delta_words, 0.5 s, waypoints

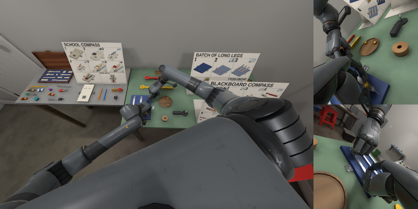R -22 677 434, -13 99 -8, -85 -15 -51, 0, tips 35 77 94, 30 111 120, 6 40 65, -13 37 60. L -73 675 299, -1 100 0, -52 -1 -85, 3, tips 17 -32 107, 25 -58 108, 6 -44 72, -13 -40 64. Base. Head -24 61. Camera 697, 0 88 48, 100 0 0

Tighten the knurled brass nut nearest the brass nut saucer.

R down 2 tipaway 1 tipright 1 open 1t500500500i500496501m500500500r500500500 L right 2 down 1 away 2 cw 24 close 3t501493498i499506497m500500494r500500495 B500500500
